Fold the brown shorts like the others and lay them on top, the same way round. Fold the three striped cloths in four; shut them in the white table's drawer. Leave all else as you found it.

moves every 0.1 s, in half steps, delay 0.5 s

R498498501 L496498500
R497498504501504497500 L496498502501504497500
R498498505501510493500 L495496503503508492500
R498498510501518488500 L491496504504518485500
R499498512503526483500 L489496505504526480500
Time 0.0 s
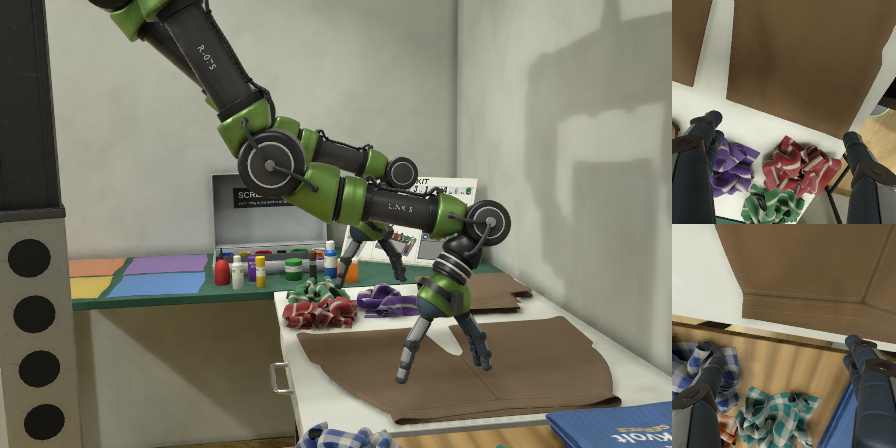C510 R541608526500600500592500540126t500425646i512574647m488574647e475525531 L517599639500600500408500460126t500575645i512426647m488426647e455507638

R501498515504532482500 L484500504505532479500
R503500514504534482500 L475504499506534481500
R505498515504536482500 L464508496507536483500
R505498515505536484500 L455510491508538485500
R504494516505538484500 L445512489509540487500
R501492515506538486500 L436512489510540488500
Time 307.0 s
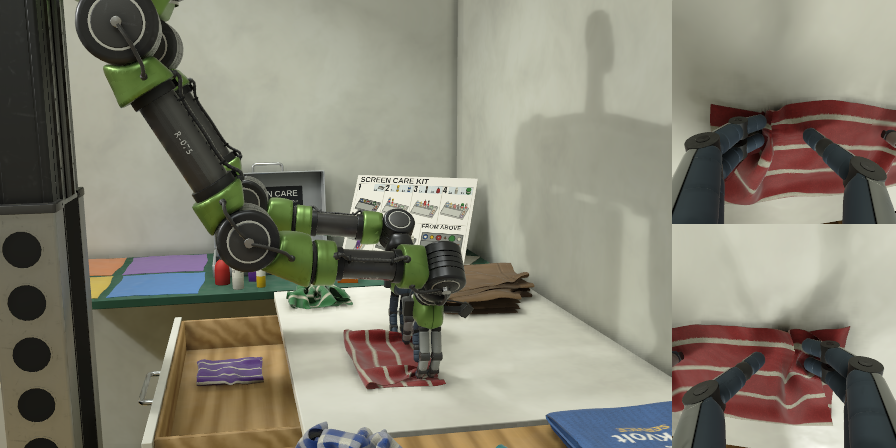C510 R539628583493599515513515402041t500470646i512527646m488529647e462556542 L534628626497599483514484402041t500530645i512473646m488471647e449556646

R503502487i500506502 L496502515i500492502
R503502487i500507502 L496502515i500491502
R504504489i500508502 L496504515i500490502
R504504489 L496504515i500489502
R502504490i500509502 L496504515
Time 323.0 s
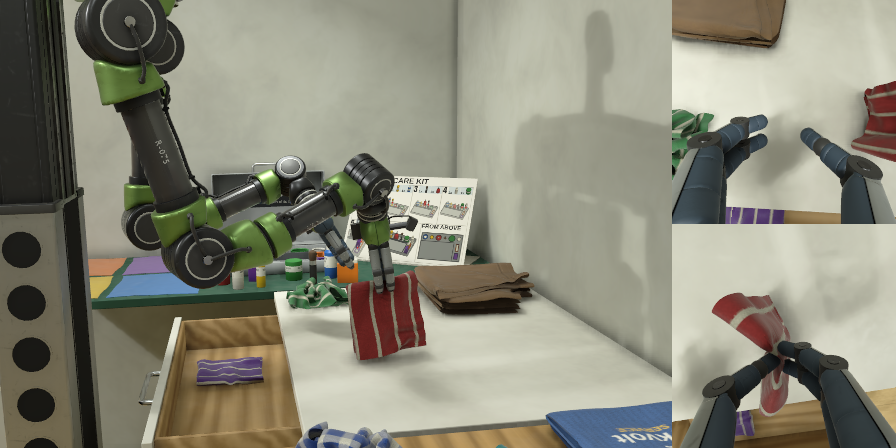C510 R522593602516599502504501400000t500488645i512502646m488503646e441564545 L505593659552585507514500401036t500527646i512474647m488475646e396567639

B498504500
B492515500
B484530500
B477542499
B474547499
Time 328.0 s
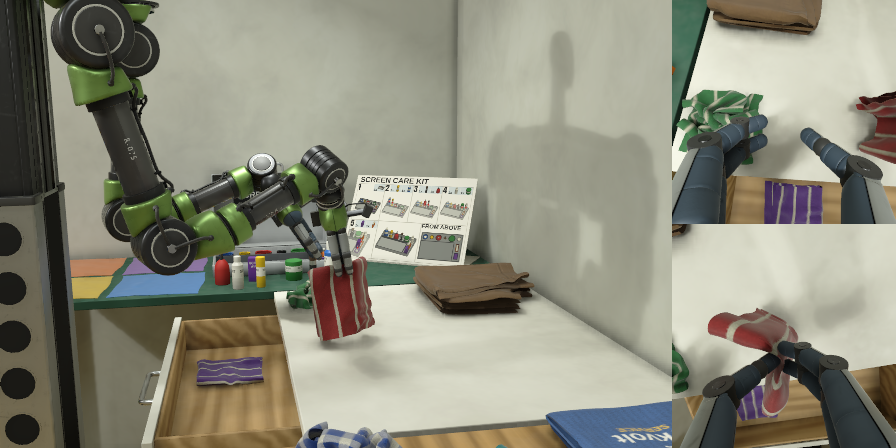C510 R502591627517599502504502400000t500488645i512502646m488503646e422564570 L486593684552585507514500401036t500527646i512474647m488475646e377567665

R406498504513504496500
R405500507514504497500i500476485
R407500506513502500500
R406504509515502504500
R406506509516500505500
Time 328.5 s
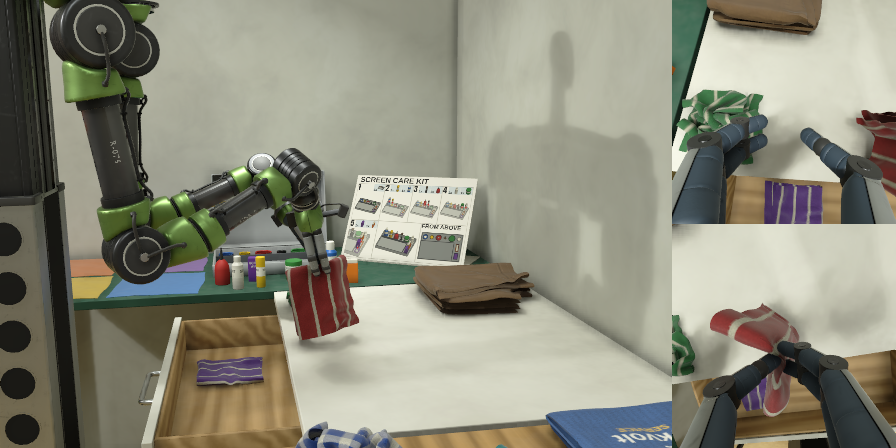C510 R491590627519598508503507400000t500489644i512502646m488503646e410566564 L486593684552585507514500401036t500527646i512474647m488475646e377567665

R407510511516502505500
R408512513516500505500
R410516516517500507500
R412522521516500510500
R418528528515500513500
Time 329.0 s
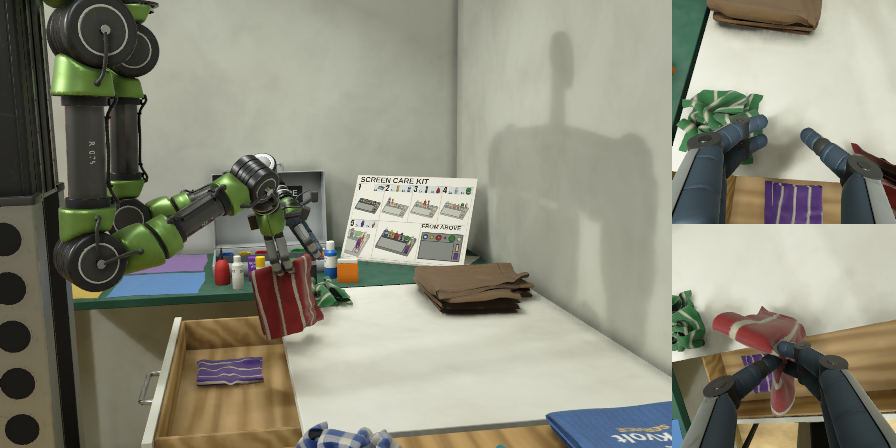C510 R471590629521596517501517401000t500489644i512501646m488503646e394567554 L486593684552585507514500401036t500527646i512474647m488475646e377567665

R428540534512500514500
R437552536511500517500
R447562538509500518500
R458570537509498518500
R469578536507498514500
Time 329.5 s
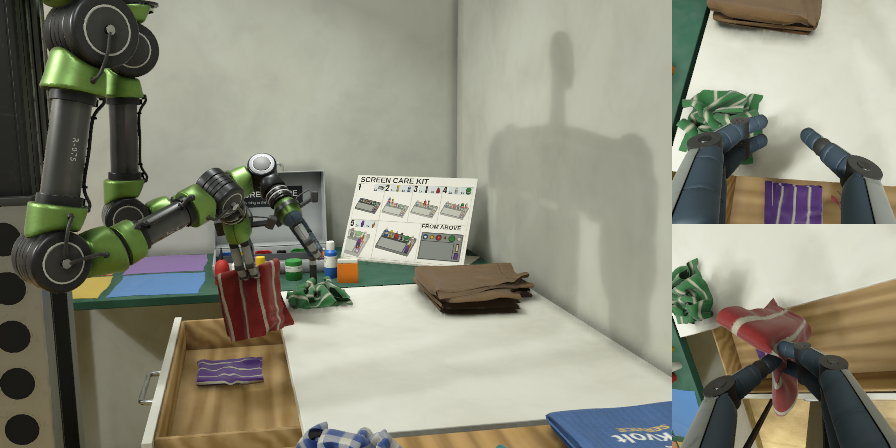C510 R451594633516595528499529404000t500489644i512501646m488503646e382564542 L486593684552585507514500401036t500527646i512474647m488475646e377567665

R479580533506496513500
R487572527504496509500
R494558519504496507500
R496536509
hold
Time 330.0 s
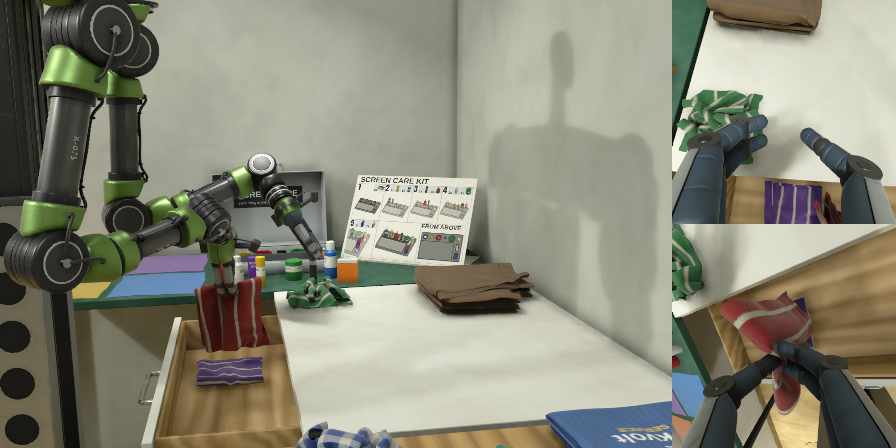C510 R439606640504594535496535406000t500489644i512501646m488503646e383563536 L486593684552585507514500401036t500527646i512474647m488475646e377567665

R498504501
hold
hold
hold
R500506491501498502500
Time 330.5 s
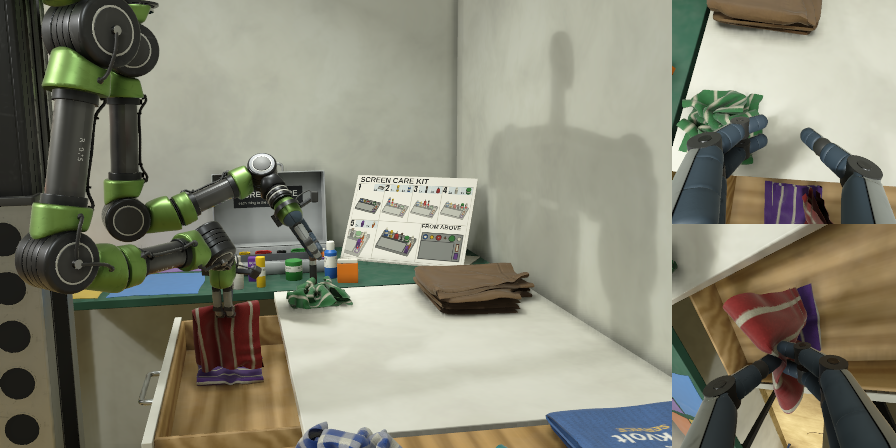C510 R437618645498593537496537407000t500489644i512501646m488503646e386564539 L486593684552585507514500401036t500527646i512474647m488475646e377567665

R502514481503496501500
R504522467505494502500
R504528455507494501500
R505528448507494501500
R505528444509496500500
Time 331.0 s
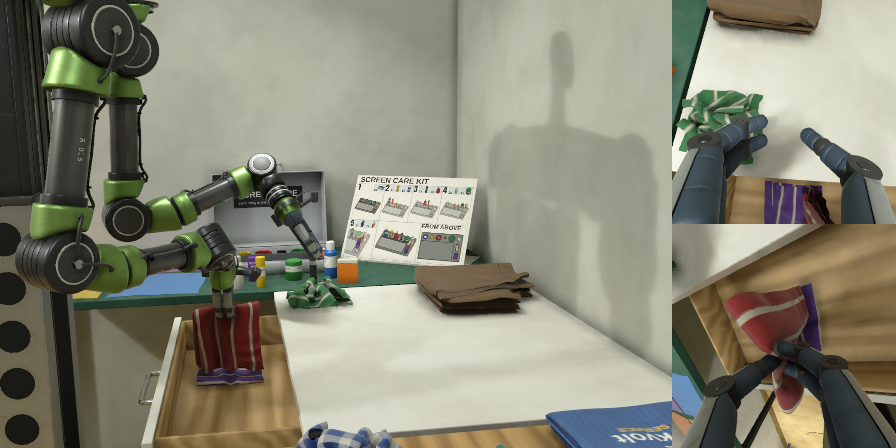C510 R437619645498593537496537407000t500489644i512501646m488503646e386564539 L486593684552585507514500401036t500527646i512474647m488475646e377567665

R507524443509496500500
R507524443509498500500
R505526444511498499500
R506528445513498498500
R504532446513498500500
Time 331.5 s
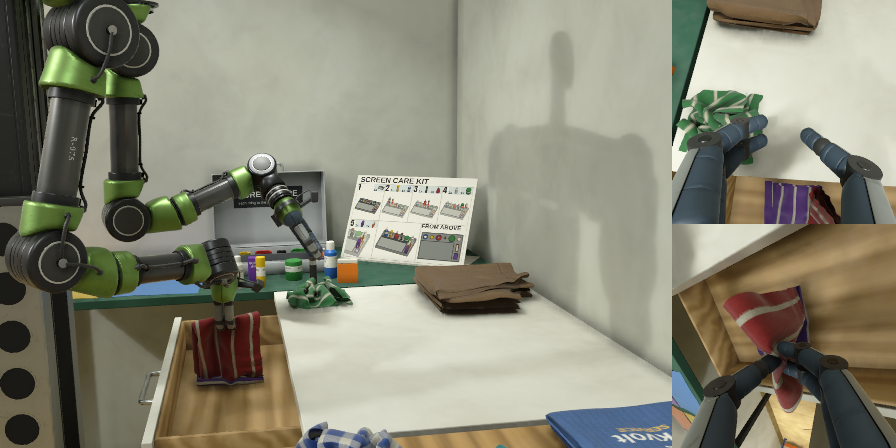C510 R438624637495591541499541409000t500489644i512501646m488503646e381563539 L486593684552585507514500401036t500527646i512474647m488475646e377567665

R507532447513498500500
R505534448513498500500
R506536450513498500500
R505540453514500502500
R506542454514500502500
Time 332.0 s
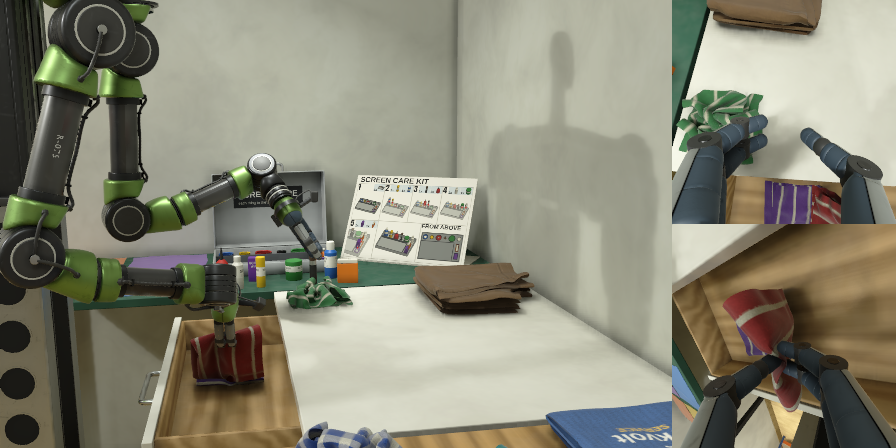C510 R439629626495588548501548412000t500489644i512501646m488503646e373561541 L486593684552585507514500401036t500527646i512474647m488475646e377567665

R504544455514500502500
R505544457514500502500
R504546458514500502500
R504546458514500502500
R504546458513500500500
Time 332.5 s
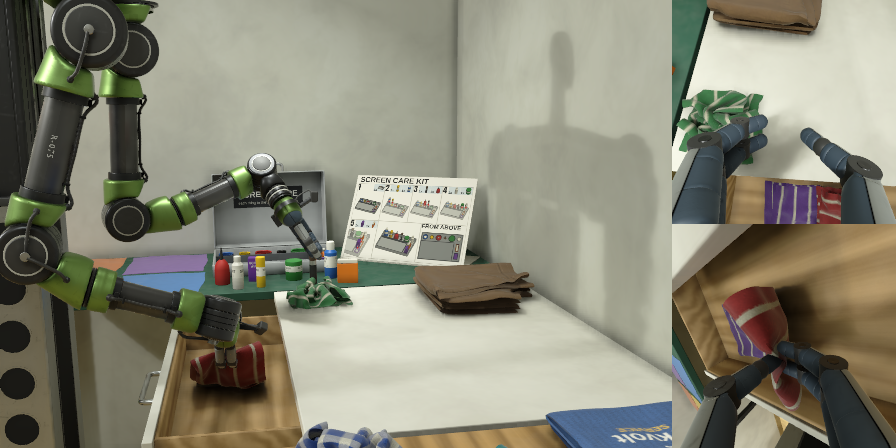C510 R441637616494582557502557418000t500489644i512501646m488503646e370562550 L486593684552585507514500401036t500527646i512474647m488475646e377567665

R504546460512500501500
R504540467510500502500
R503532474507500501500
R501520484504500500500
hold
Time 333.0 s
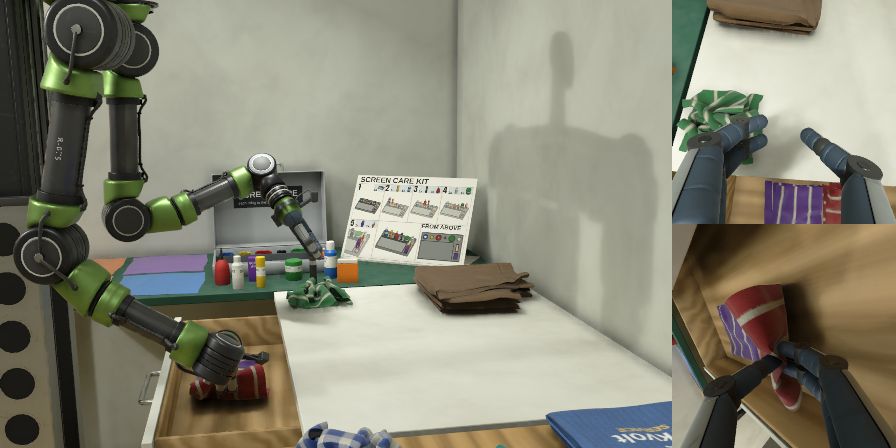C510 R442646607493575566501566425000t500490644i512501646m488503646e376564559 L486593684552585507514500401036t500527646i512474647m488475646e377567665

hold
hold
hold
Rt500526484i500480487m500480488
Rt500512493i500496495m500496495
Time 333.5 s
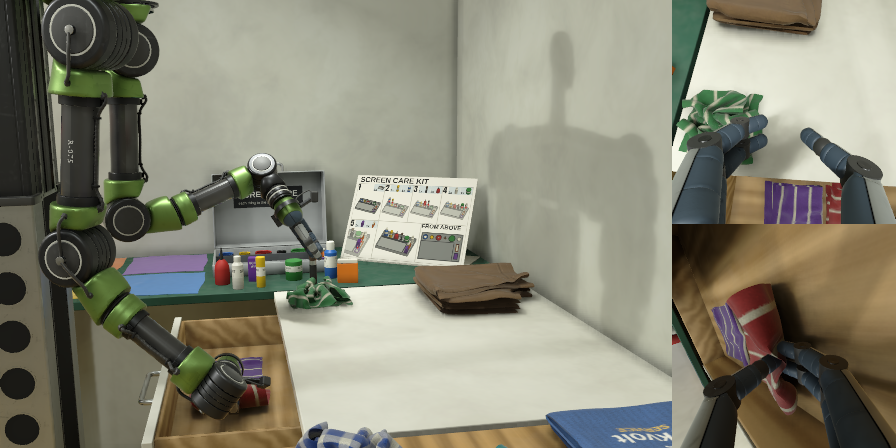C510 R443653601493571570500571429000t500490644i512501646m488503646e386566561 L486593684552585507514500401036t500527646i512474647m488475646e377567665

Rt500493500i500515500m500514500
Rt500486502i500521501m500520501
Rt500483503i500522502m500520502
Rt500489502i500513501m500512502
Rt500497500i500504500m500504500
hold
R499498498m500499500
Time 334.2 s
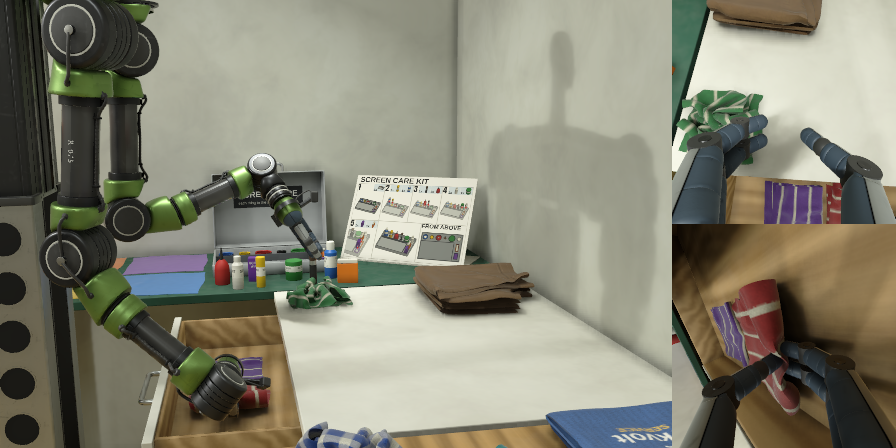C510 R443653601492571570500571429003t500489643i512508645m488509645e387566561 L486593684552585507514500401036t500527646i512474647m488475646e377567665

R500494496
R500490491
R500488491
R500488491
R500490491
R500490491
R500492491
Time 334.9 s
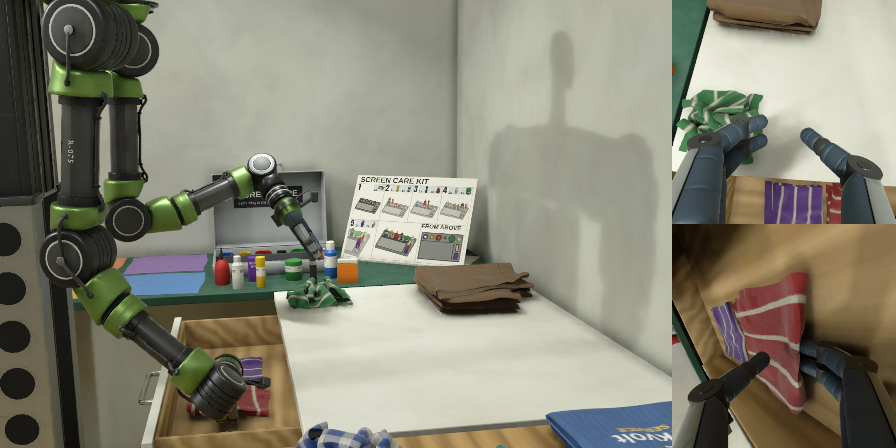C510 R443653601493571570500571429030t500476645i512523646m488523646e387566561 L486593684552585507514500401036t500527646i512474647m488475646e377567665

R500492491
R499494489
R503494483496498500500 L498498501
R505494470489498501500 L497496504
R512488461479496499500 L496494506501500497500
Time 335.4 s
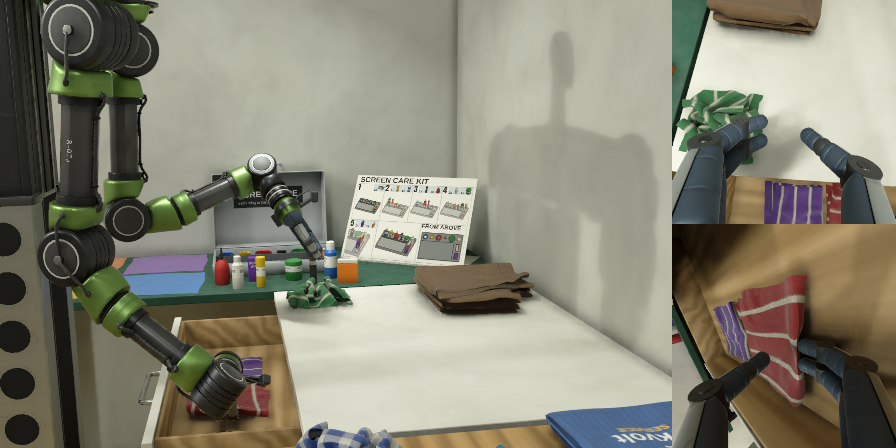C510 R443651599492571570500571429030t500476645i512523646m488523647e386566562 L486593684552585507514500401036t500527646i512474647m488475646e377567665

R516482452472496498500 L496490511503500496500
R518470455466496495500 L493488513
R518458464462496492500 L494488514503498496500
R519444475462496490500 L494488514503498496500
R521432483461498488500 L494488514504498496500
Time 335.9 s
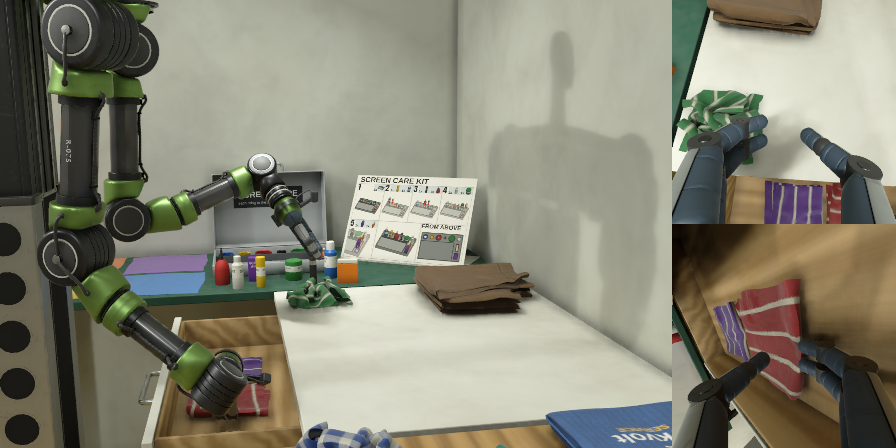C510 R444650596492572569501569428030t500476645i512523646m488523647e385566563 L486593684552585507514500401036t500527646i512474647m488475646e378567665

R524426490462498487500 L494488514504500496500
R530420498463498485500 L494488514504500496500
R542418504466498481500 L494488514503500496500
R557416507469498478500 L495488512503500496500
R571422512472498480500 L495488512503500496500
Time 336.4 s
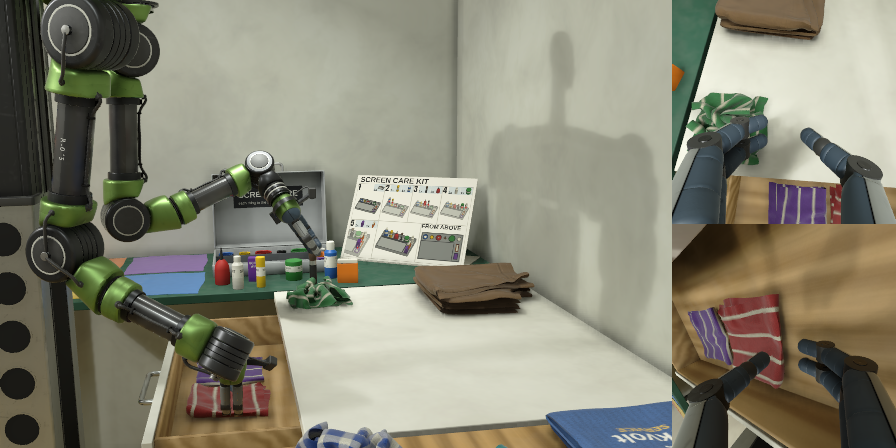C510 R448644587493586550505550414030t500476645i512523646m488523647e379564564 L485591687554584509515501401036t500527646i512474647m488475646e377567664

R581430518478498482500 L496488513503498496500
R587442530483498488500 L496488513503498496500
R589450545490498494500 L496488513504498496500
R588460559494498496500 L494488514504500496500
R583468568495498498500 L494488514
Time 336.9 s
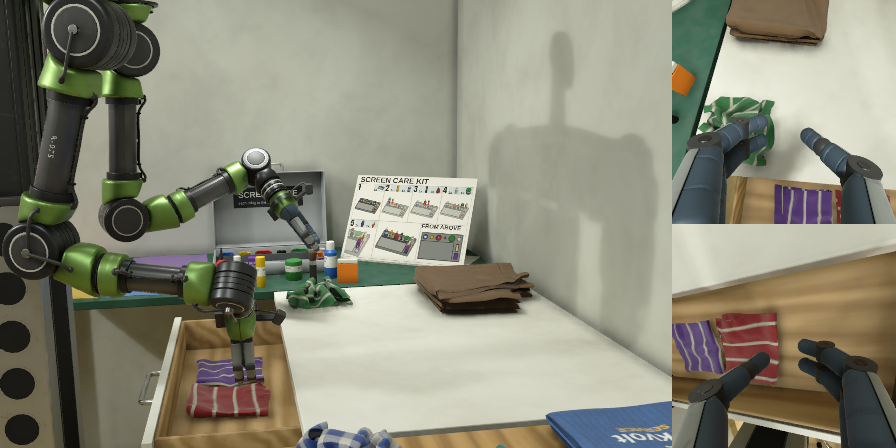C510 R455628586503597525511525404030t500476645i512523646m488523647e371562560 L484589690556582511515503401036t500527646i512474647m488475646e377567664

R581476576 L494488514502500495500
R580482579496498502500 L494488514502500495500
R579488581 L494488514502498495500
R577494582501500502500 L494488514504498496500
R575498583504500503500 L493488513
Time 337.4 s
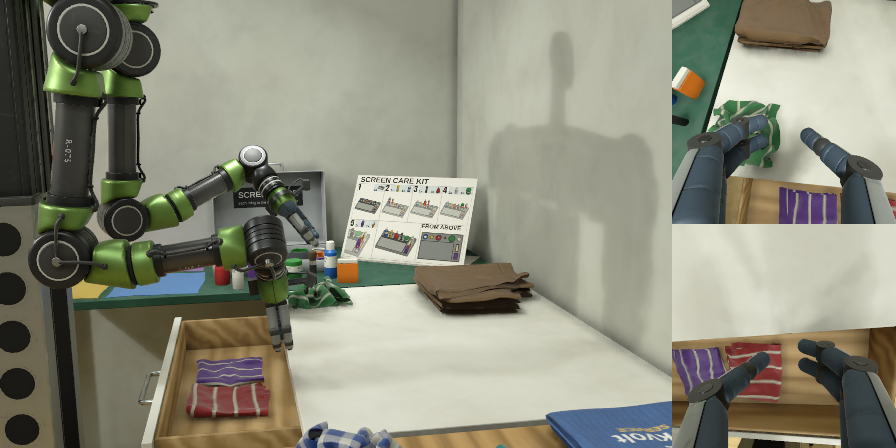C510 R473616593511599513514512402030t500476645i512523646m488523647e384566556 L484586693558580513516505401036t500527646i512474647m488475646e376567663

R573498584506500504500 L493488513504500496500
R572498587506498504500 L493488513
R569498589506500504500 L494490514503500496500
R565498590506500504500 L494488514503500496500
R562500592 L494488514503498496500
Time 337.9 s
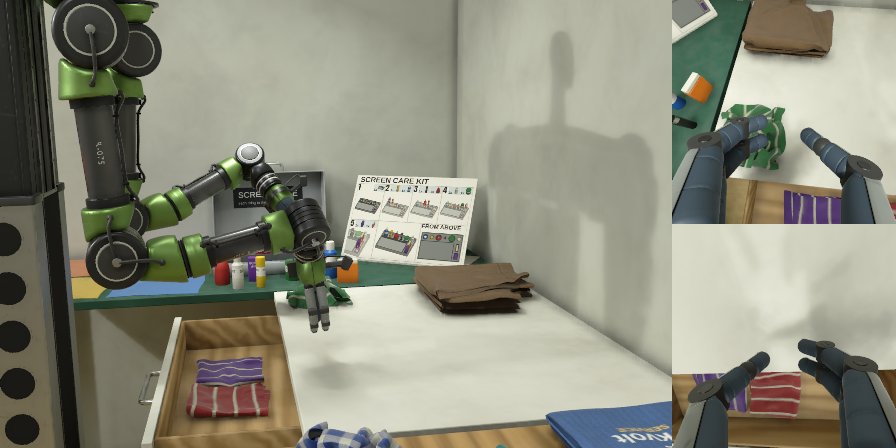C510 R490613609510599511515509402030t500476645i512523646m488523647e406567560 L483584696561578515516506402036t500527646i512474647m488475646e376567662

R555500587504500503500 L495488512503498496500
R545500576504500503500 L494490510503500496500
R531498554
hold
hold
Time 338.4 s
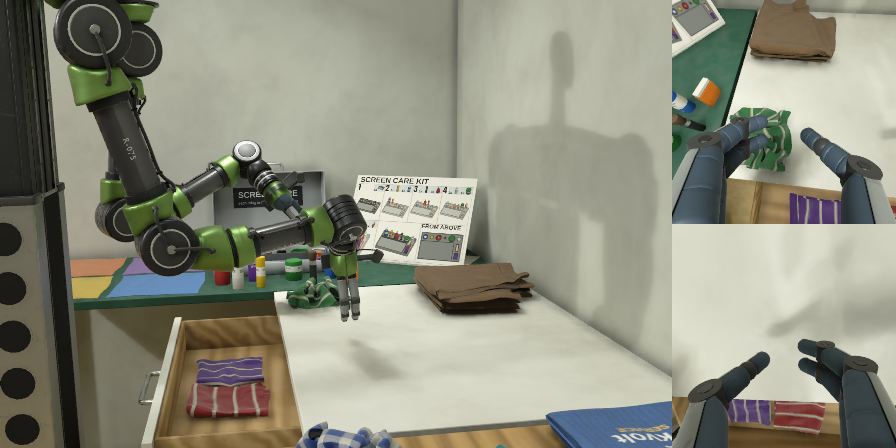C510 R506613628507599514515513402030t500476645i512523646m488523647e425563569 L482582699563576517517508402036t500527646i512474647m488475646e376566662

R500498500
hold
hold
hold
hold
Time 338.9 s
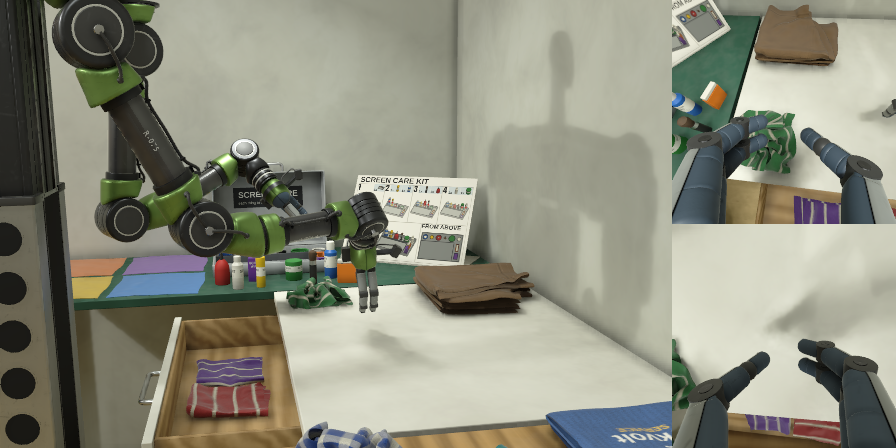C510 R515613642504599516514515402030t500476645i512523646m488523647e437557577 L481580701564575518517509402036t500527646i512474647m488475646e376566661

B500503500
R497498499 B501513500
B502526500
B502539500
B503550500
B503557500
B504559500
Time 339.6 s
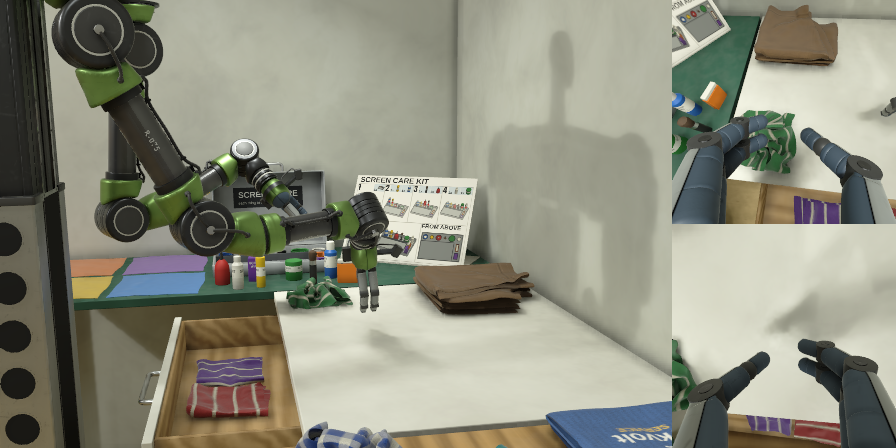C510 R515613643505599516514515402030t500476645i512523646m488523647e437557578 L481580701564574518517509402036t500527646i512474647m488475646e376566662

B503557500
B503552500
B503543500
B502532500
L499496494 B501519500
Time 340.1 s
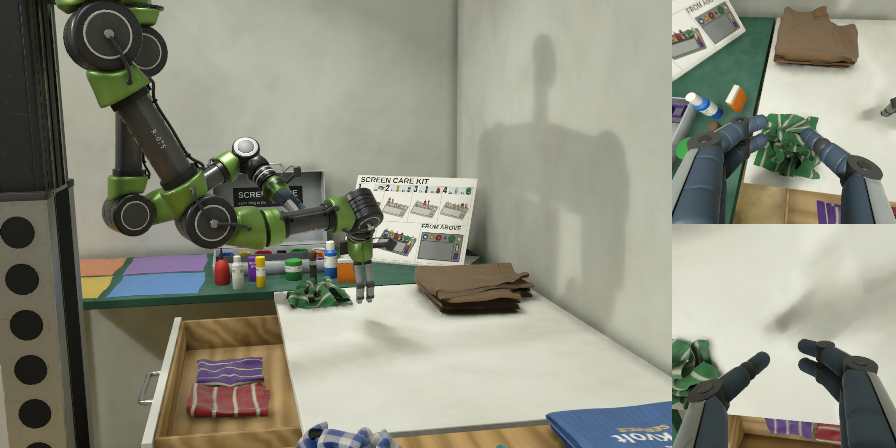C510 R513613664505599516514515402030t500476645i512523646m488523647e436557599 L479580722564574518517509402036t500527646i512474647m488475646e374566683

hold
hold
hold
hold
hold
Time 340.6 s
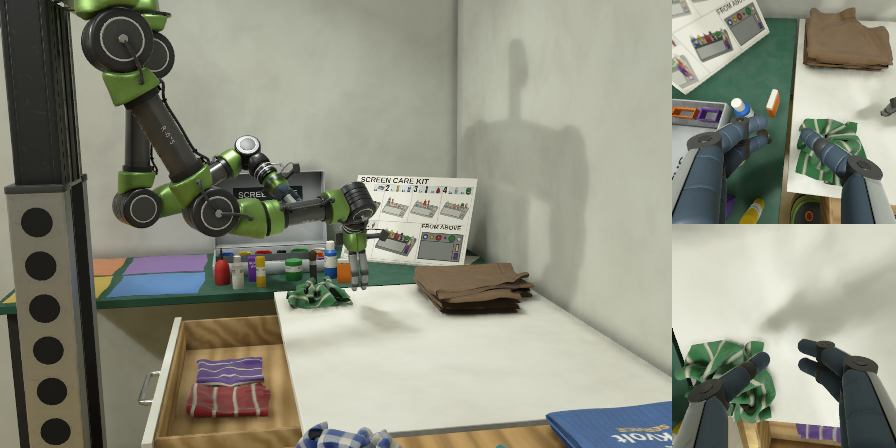C510 R511613690505599516514515402030t500476645i512523646m488523647e434557624 L477581749564574518517509402036t500527646i512474647m488475646e372566708

hold
hold
hold
hold
R494500501503502501500t500502500i500498500m500498500
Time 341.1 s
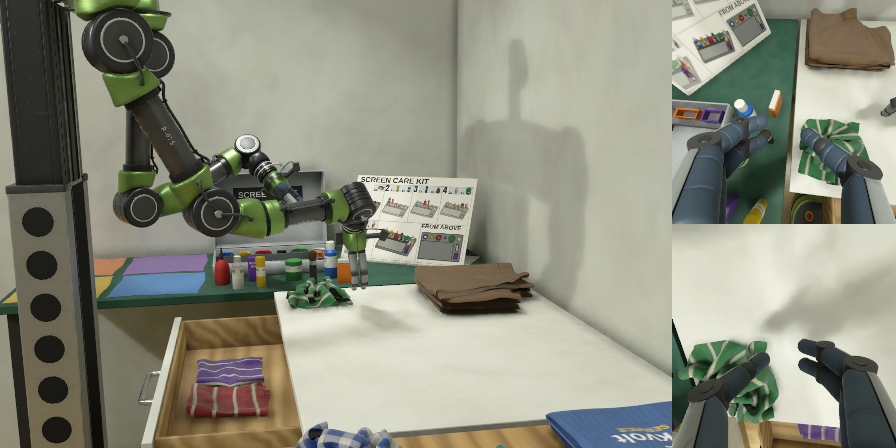C510 R511613690505599517514516402030t500476645i512523646m488523647e434557625 L477580748564574518517509402036t500527646i512474647m488475646e372566710

R487504506505504502500t500510500i500489500m500489500
R480508514506506504500t500504499i500497499m500497499
R478510518509508504500t500514495i500489496m500489496
R474514520511508504500t500504500i500495500m500495500
R477516521512508505500t500501501i500498501m500498501
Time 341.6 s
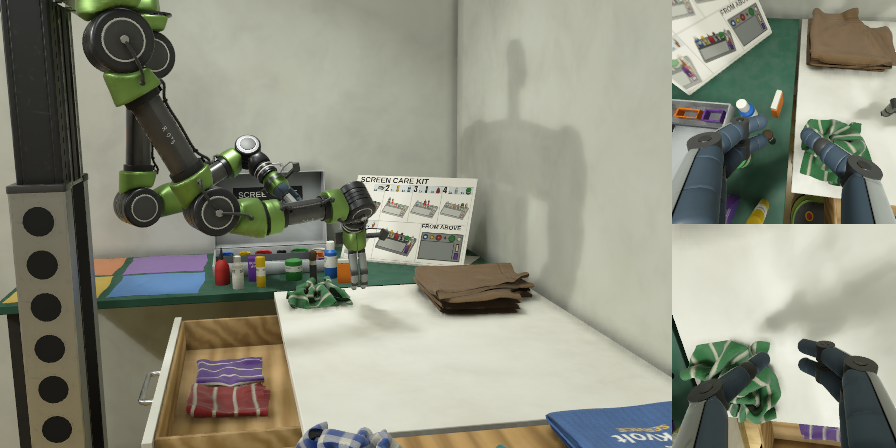C510 R511613691505599516514515402030t500476645i512523646m488523647e434557626 L477580750564574518517509402036t500527646i512474647m488475646e372566710

R477520521512510505500t500499503i500500502m500499502
R481522521512510505500t500504499i500497499m500496499
R483524520513512504500t500517493i500487495m500487495
R486526521513510504500t500503499i500498499m500498499
R490528521513508504500t500507497i500495498m500494498
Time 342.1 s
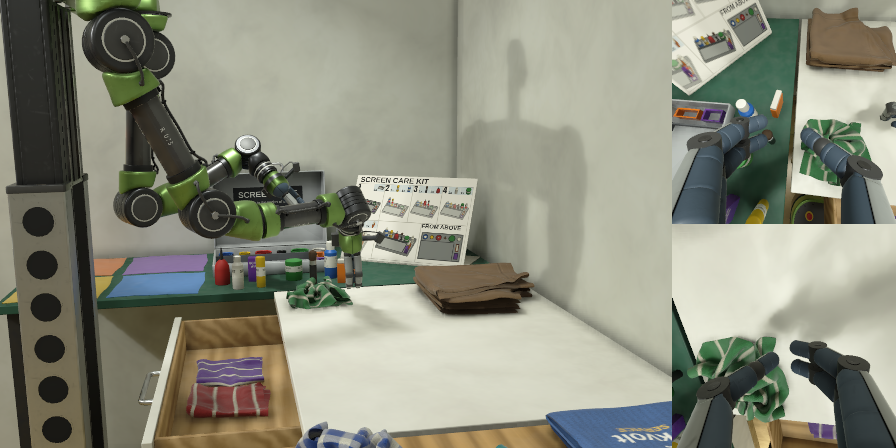C510 R508615694503598521510520403008t500488643i512513644m488513645e431559625 L477580750564574518517509402036t500527646i512474647m488475646e372566710

R494528519511506504500t500491504i500505503m500506503
R498530519508504503500
R498528519505502502500
R498524519504502503500i500502501
R498518514502500504500
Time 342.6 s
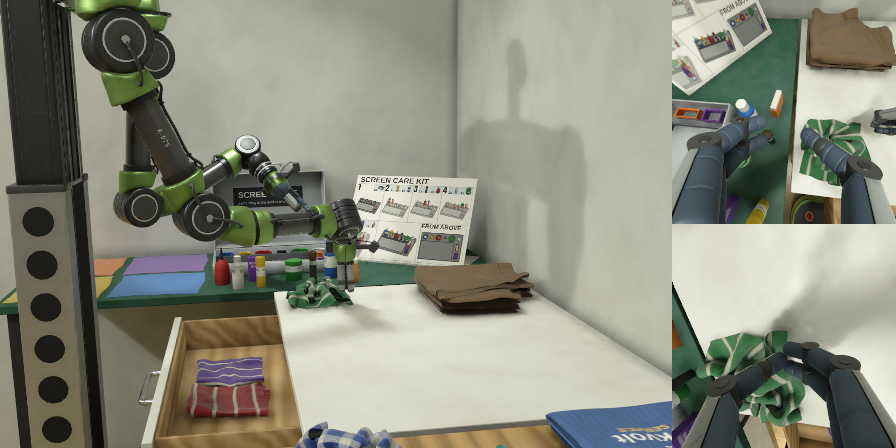C510 R504620699501596529502529404000t500496641i512507644m488506644e428560624 L477580750564574518517509402036t500527646i512474647m488475646e372566710

hold
R500502504
hold
hold
hold
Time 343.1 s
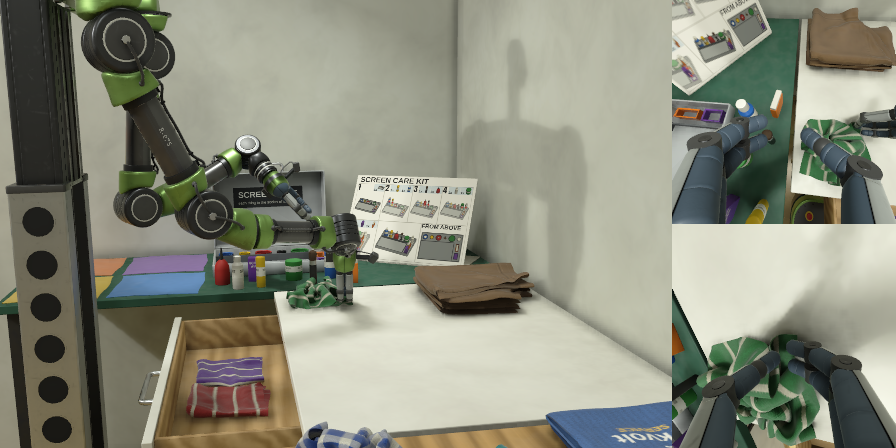C510 R503625703500594534498534406007t500487645i512511646m488511646e430559626 L477580750564574518517509402036t500527646i512474647m488475646e372566710

hold
R497500499
hold
R497502499
R497502499
R499502498
R500502500
R498502501
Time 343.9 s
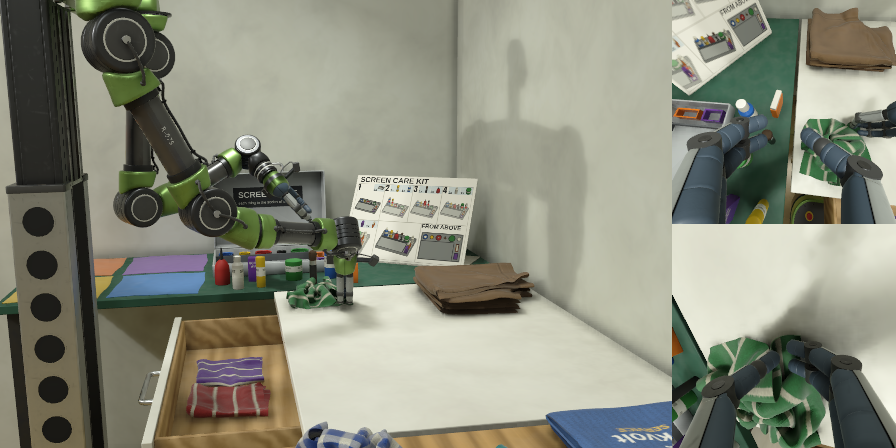C510 R503627705499594535498535406008t500487645i512511646m488511647e431558627 L477580750564574518517509402036t500527646i512474647m488475646e372566710

R498502501
hold
hold
Rt500496500i500505500m500505500
R499500498496500504500t500487500i500516500m500513500
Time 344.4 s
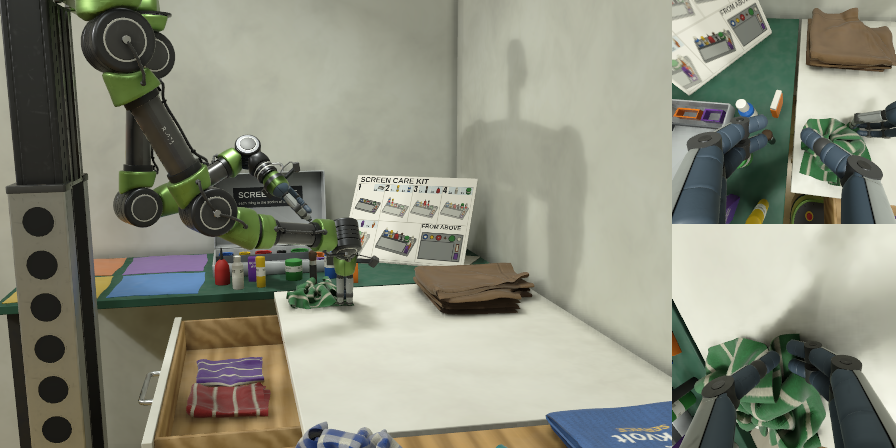C510 R503628705499594535498535406008t500487645i512511646m488511647e432558627 L477580750564574518517509402036t500527646i512474647m488475646e372566710

R501500497492500506500t500480500i500527499m500523500
R502500495487500506500t500479500i500533499m500529500
R503502492486500503500i500531499m500527499
R500506491486500503500i500526499m500523499
R499508489487500502500i500520500m500518499
R499508489489500501500
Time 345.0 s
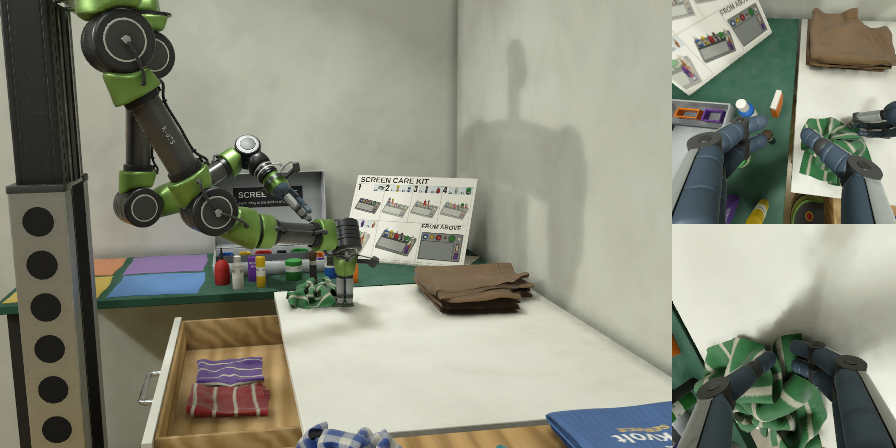C510 R503628705498594534498534406020t500479645i512517645m488517646e432558628 L477580750564574518517509402036t500527646i512474647m488475646e372566710

R499506489491500500500i500511502m500508501
R499504489494500501500i500507502m500504501
R501504488494498501500i500504503m500500502
R501504488i500501503m500497502
R501504488496500500500i500500503m500494502
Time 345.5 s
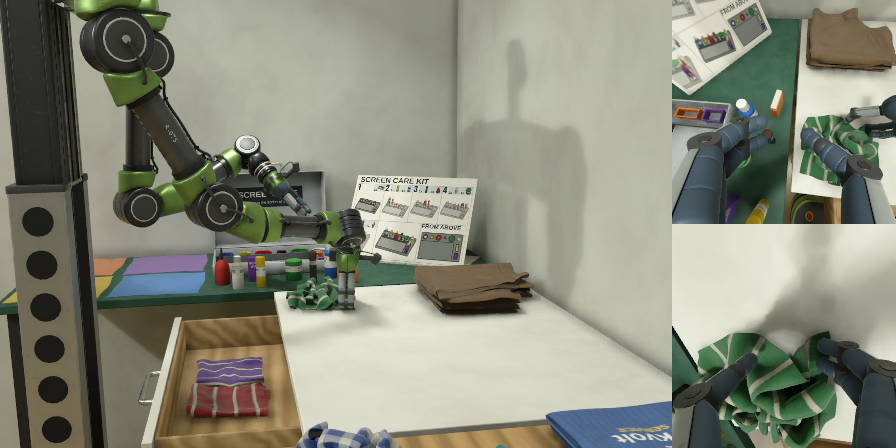C510 R504627704496597524497524403065t500462645i512544643m488544644e435556630 L477580750564574518517509402036t500527646i512474647m488475646e372566710

R501504488496500500500i500498502m500492501
R499504489i500498502m500492500
R500502491498500501500i500498501
R502502490498500501500i500498501m500496500
R502502490497500499500i500499500m500498500
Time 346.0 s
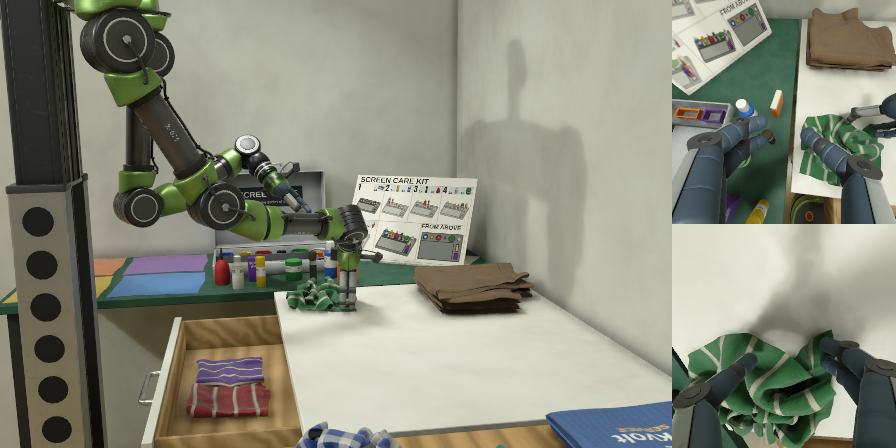C510 R505627702496598519497519402067t500462645i512546646m488547647e435555631 L477580750564574518517509402036t500527646i512474647m488475646e372567710

R502502490497498499500i500499500
Ri500499500
R497502495
hold
Ri500500499
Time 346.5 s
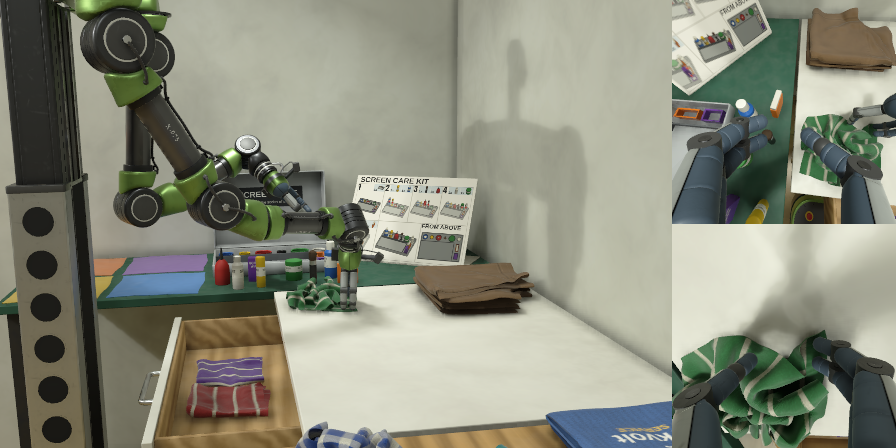C510 R506627700495599516497516401060t500462645i512540648m488538647e435555631 L477580750564574518517509402036t500527646i512474647m488475646e372567710

hold
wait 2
R498500501494498501500
R498502501488496499500
R496504502484496499500
R496504502481494498500
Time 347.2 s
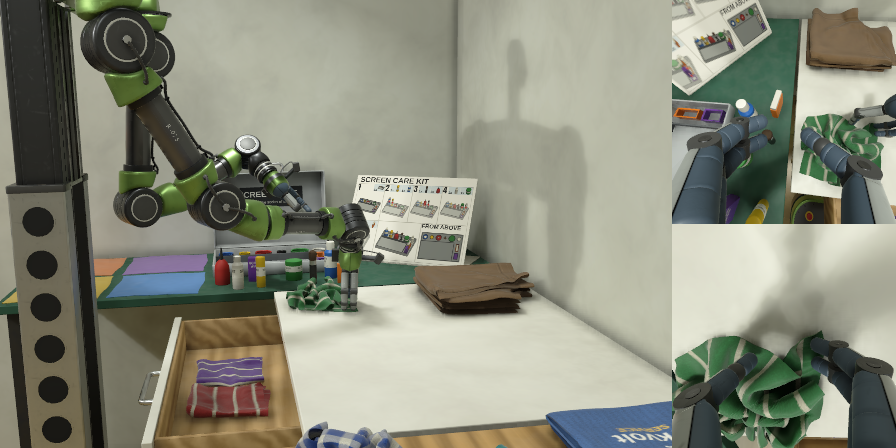C510 R506627699496599514498514401058t500462645i512537646m488537647e436555630 L477580750564574518517509402036t500527646i512474647m488475646e372566710

R496504502481494498500
R496502502482494500500
R496500502488496499500
hold
hold
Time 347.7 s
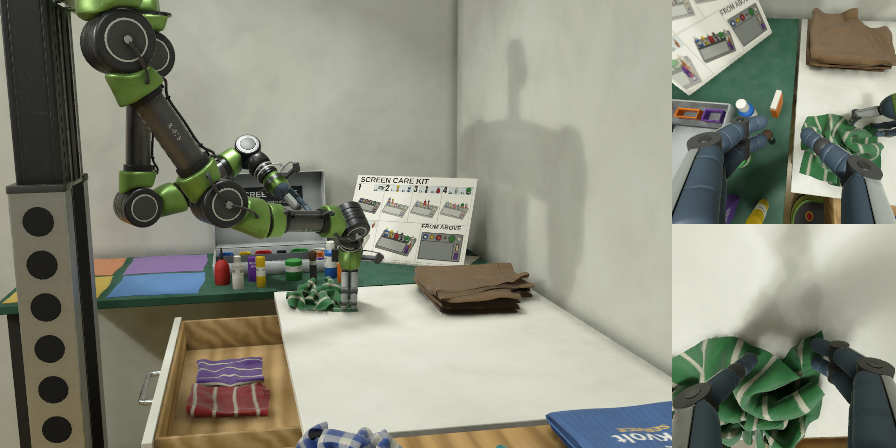C510 R506628700496600508500508400058t500462645i512537646m488537647e437554632 L477580750564574518517509402036t500527646i512474647m488475646e372566710

R498498496
hold
hold
hold
hold
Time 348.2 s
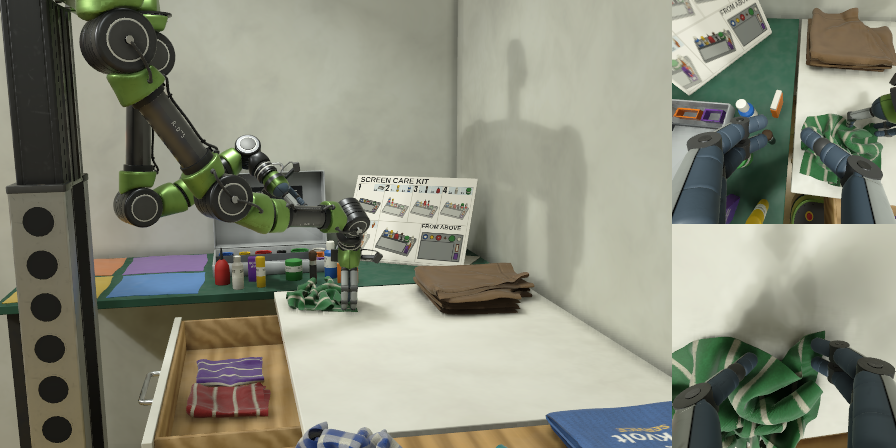C510 R505629700496600498503498400058t500462645i512537646m488537647e439552636 L477580750564574518517509402036t500527646i512474647m488475646e372566710

R499500498
hold
R497502499
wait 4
R498502496t500490500i500508500m500508499
R499500494t500479500i500517500m500517500
R498500492t500468498i500528499m500524500
R497500490t500469497i500529498m500520500
R499500489t500476496i500524497
R499500489t500491498i500507499
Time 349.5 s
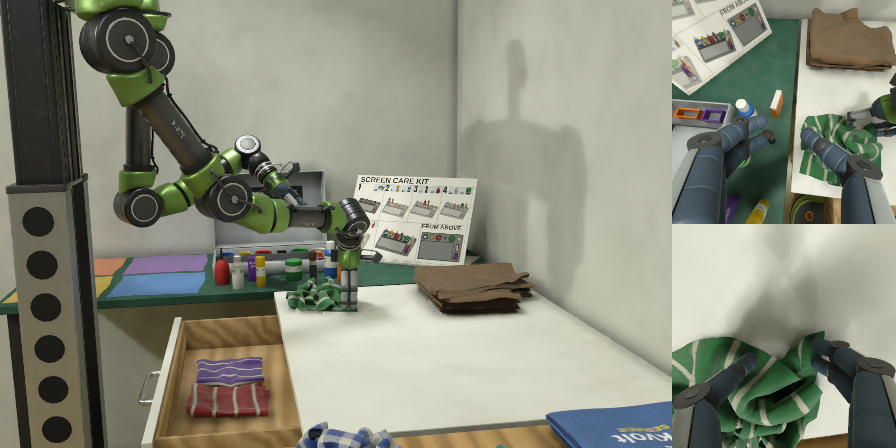C510 R505629700496600499503499400058t500462645i512537646m488537647e438552636 L477580750564574518517509402036t500527646i512474647m488475646e372566710

R500500491t500506502i500495501
R498500492t500512503i500491502
R498500492
R497502490t500507502
R499502489t500505501
